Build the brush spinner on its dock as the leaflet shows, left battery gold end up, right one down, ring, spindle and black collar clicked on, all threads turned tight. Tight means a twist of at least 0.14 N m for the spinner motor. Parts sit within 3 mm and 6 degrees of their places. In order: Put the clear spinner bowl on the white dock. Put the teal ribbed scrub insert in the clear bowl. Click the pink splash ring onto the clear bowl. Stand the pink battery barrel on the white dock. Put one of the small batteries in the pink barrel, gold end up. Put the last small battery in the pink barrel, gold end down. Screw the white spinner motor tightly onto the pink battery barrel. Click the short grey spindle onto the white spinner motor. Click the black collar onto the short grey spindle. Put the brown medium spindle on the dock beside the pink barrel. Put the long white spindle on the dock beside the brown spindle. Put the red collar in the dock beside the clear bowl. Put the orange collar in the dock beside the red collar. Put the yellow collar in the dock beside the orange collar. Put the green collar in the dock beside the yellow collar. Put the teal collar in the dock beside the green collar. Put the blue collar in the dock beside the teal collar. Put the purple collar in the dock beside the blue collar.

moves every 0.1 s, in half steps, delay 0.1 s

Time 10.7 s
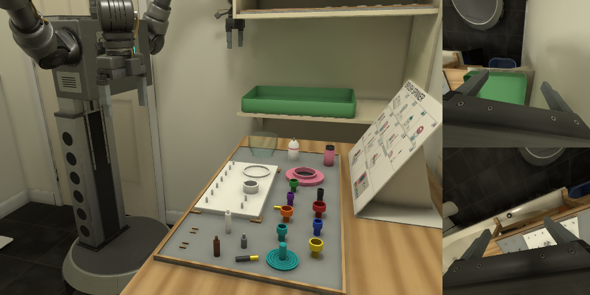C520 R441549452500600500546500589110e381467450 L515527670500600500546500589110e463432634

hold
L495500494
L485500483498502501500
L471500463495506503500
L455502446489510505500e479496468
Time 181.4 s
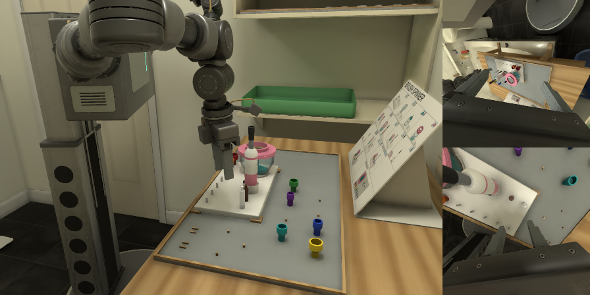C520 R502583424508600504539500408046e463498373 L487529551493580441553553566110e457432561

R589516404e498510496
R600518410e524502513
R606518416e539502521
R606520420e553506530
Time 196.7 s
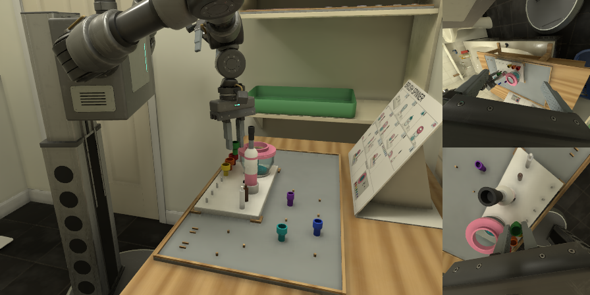C520 R503581463505600492411501455023e499485415 L488529551493580441553553566110e457431561

R471548505501512502500
R487538502
R498524501500502500500
R501514502
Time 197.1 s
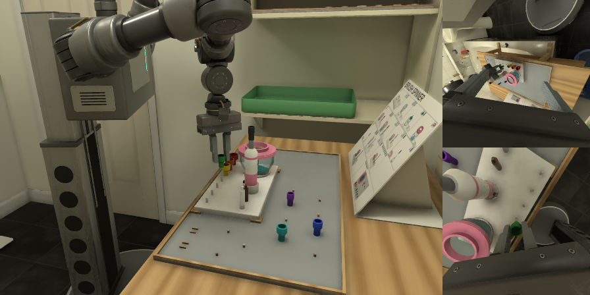C520 R498590464503600492408500461023e502492417 L488529551493580441553553566110e457431561

hold
R500502500
hold
hold
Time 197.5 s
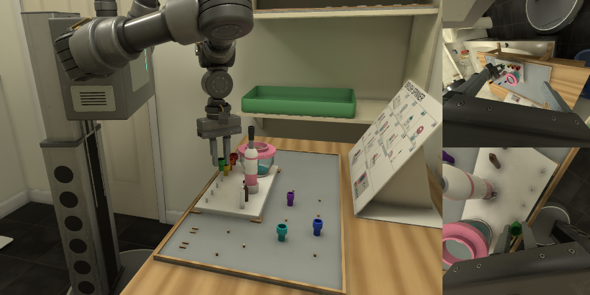C520 R498591464503600492408500461023e502493417 L488529551493580441553553566110e457431561

hold
R500508500
R500518500
R500522500
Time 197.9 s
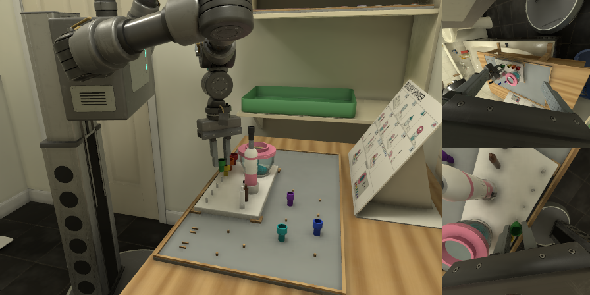C520 R498592464503600492408500461023e502494417 L488529551493580441553553566110e457431561

R500518500
R500516500
R498514501
R498510501
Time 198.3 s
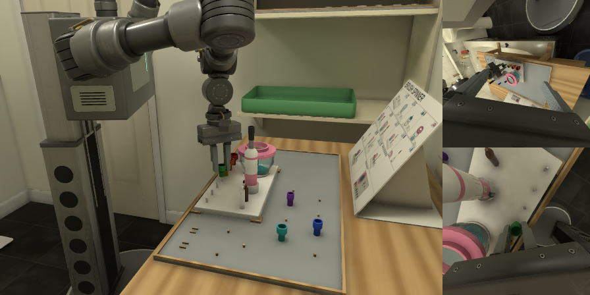C520 R498596464503600492408500461023e503497418 L488529551493580441553553566110e457431561

hold
hold
hold
R500504500
R500510500
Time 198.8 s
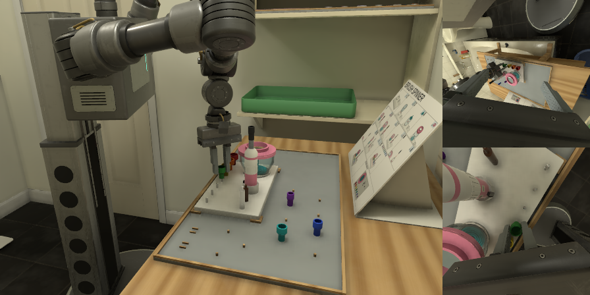C520 R498597464503600492408500461023e503498418 L488529551493580441553553566110e457431561

R498514501
R498512501
hold
R498502501500500500510
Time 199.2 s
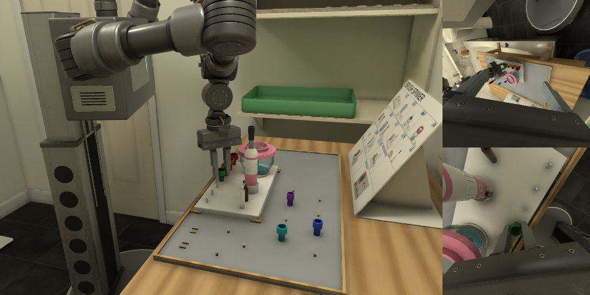C520 R498599464504600492408500461023e504500418 L488529551493580441553553566110e457431561

R498500501500500500507
hold
hold
hold
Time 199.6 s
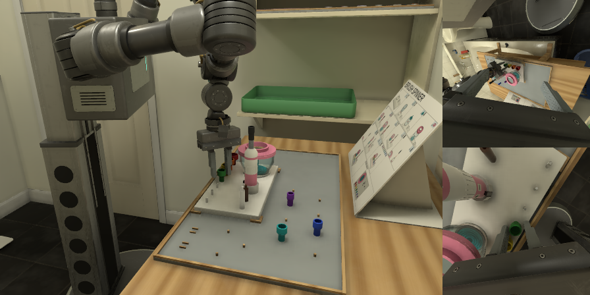C520 R498599464504600492408500461030e504500418 L488529551493580441553553566110e457431561

hold
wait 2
R500488500
R499474498
R499448498e486448498
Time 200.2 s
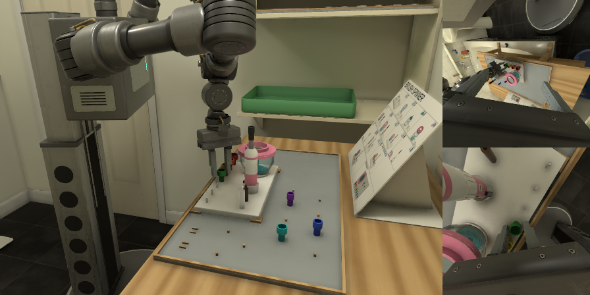C520 R498597464504600492408500461030e504498418 L488529551493580441553553566110e457431561

R500428496497502499512
R500412482496504500500
R496412462496506500500e452414470
R494430429496506500500e436420447
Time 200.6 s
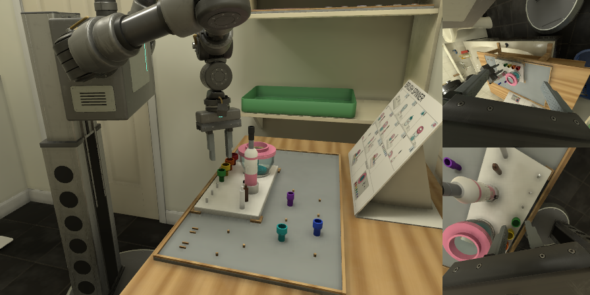C520 R498581461504599490407500463042e498483415 L488529551493580441553554566110e457431561

R493452401493506499500
R495478382493506499500
R501494372493508499500
R515508374492508497500
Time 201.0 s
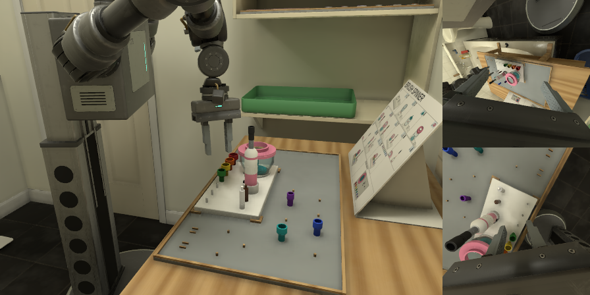C520 R497575440504599486405499468042e483479397 L488529551493580441553553566110e458431561

R532516377492508497500e438530426
R554524388492506497500
R573528399492508497500
R588534412490508498500
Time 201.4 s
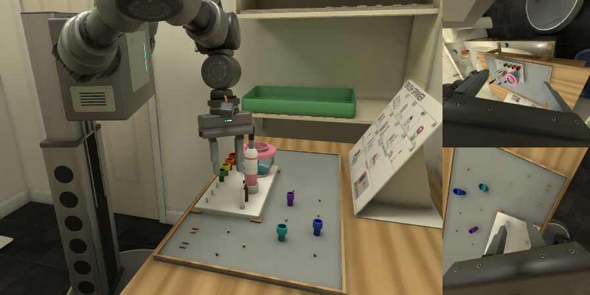C520 R506579418505598482404499473042e474485385 L487529551493580441553553566110e457431561

R597540420490506498500
R596544432491504496500
R588544443493504495500
R565544461496504496500
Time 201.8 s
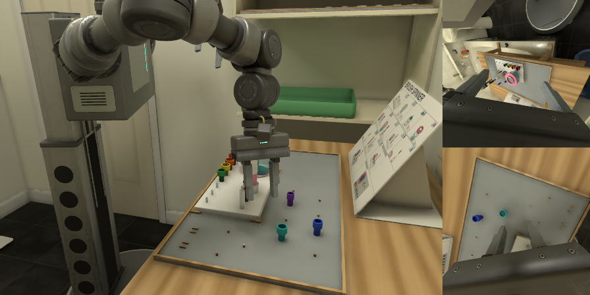C520 R524587404505597477403499476042e479492386 L488529551493580441553553566110e457431561

R544542476496502497500
R523538488496502497500
R510532497
R503522501
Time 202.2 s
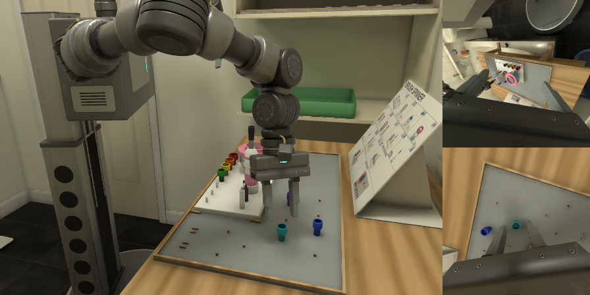C520 R530595400505597475402500478042e483497388 L488529551493580441553553566110e457431561

R501514502
hold
hold
R500500500
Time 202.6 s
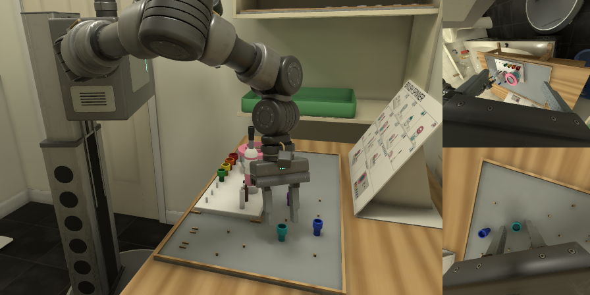C520 R530597400506597475402500478042e483498389 L488529551493580441553553566110e457431561

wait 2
R501514502
R501528502e507524501
R500534500e505534497
R500528500e503530496
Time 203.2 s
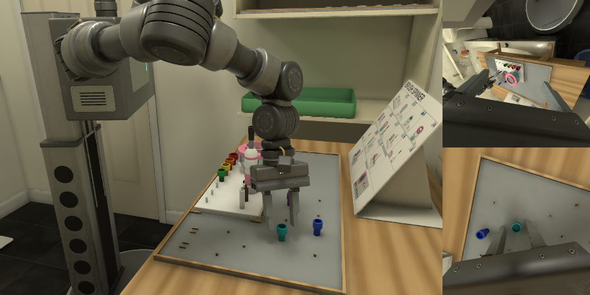C520 R530601400506597475402500478042e484502388 L488529551493580441553553566110e457431561

Re501520497
R500504500
hold
R500500500500500500473
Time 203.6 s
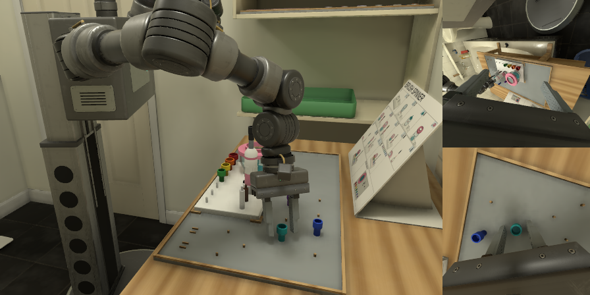C520 R530603400506597475402500478042e484504388 L488529551493580441553553566110e457431561

hold
hold
hold
hold
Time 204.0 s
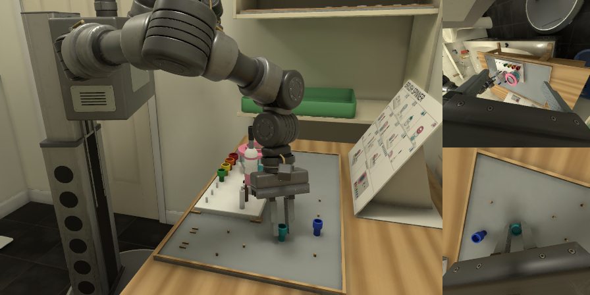C520 R530603400506597475402500478021e484504388 L488529551493580441553553566110e457431561

hold
R500498500500500500493
hold
hold
R498500501
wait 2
R500488500
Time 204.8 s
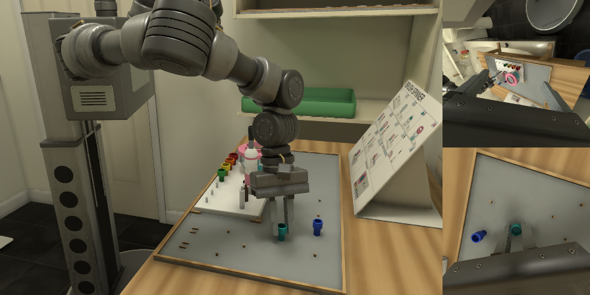C520 R530603400506597475402500478021e484504388 L488529551493580441553553566110e457431561

R500472500
R500446500
R497426504500502500500
R489408519500504500500e485442501
